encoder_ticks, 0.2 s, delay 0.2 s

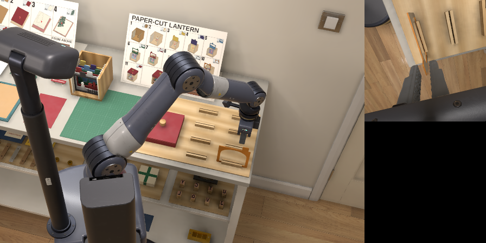R joints 73 49 73 -2 59 41, 205 -502 161, -3 1 -100, 92 -39 -3, 16. Torso joints 590. Base. Camera -895 -8 1583, 64 -15 -75, -17 -98 5
2882,2607,2873,2028,2725,2512,16,590,0,0,2048

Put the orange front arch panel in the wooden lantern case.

2903,2631,2838,2025,2733,2492,16,590,0,0,2048
